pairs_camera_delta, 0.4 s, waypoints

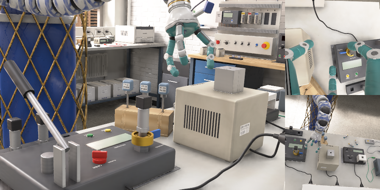R 114 -74 867, 12 96 -26, -98 7 -19, 82, tips 0 -55 146, 40 23 147, -40 23 147. Camera 375, 3 -97 -23

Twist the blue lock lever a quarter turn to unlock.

position x=-13 y=+47 z=-18 rotation rx=+0.0 ry=-10.9 rz=+0.7 grip=-34 thumb thumb_x=+0 thumb_y=+18 thumb_z=+0 index index_x=-16 index_y=-9 index_z=+0 middle middle_x=+16 middle_y=-9 middle_z=+0
